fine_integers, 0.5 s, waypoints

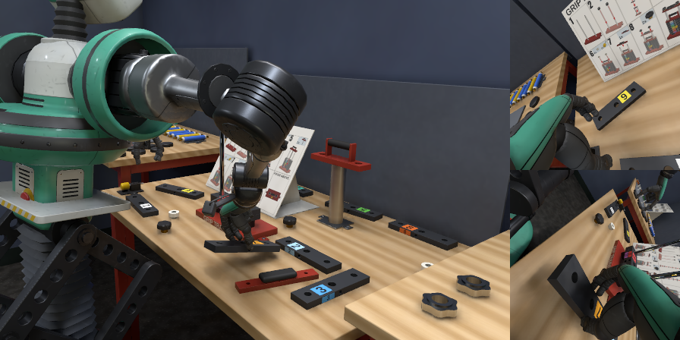R 301 -242 61, 32 -11 -94, 26 97 -3, 42, tips 16 20 124, 24 78 126, 6 76 125, -10 43 56, -22 42 50. L 462 322 140, 0 0 -100, -100 -1 0, 64, tips 15 -7 124, 24 -86 125, 6 -87 125, -10 -40 66, -21 -39 59. Base. Camera -421 -856 483, 75 61 -25, 63 -78 2
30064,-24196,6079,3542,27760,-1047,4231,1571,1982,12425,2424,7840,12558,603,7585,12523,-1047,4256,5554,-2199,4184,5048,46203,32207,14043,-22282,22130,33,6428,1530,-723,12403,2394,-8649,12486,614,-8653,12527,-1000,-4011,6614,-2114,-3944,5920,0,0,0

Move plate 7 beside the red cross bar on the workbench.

30051,-24115,5405,3535,27722,-1090,2735,1721,5354,11327,2203,5849,12155,609,6043,12042,-1070,4282,5524,-2126,4098,5108,46166,32244,14050,-22283,22129,22,6445,1547,-654,12399,2396,-8633,12486,617,-8648,12530,-1003,-4012,6595,-2086,-3947,5924,6,6,3
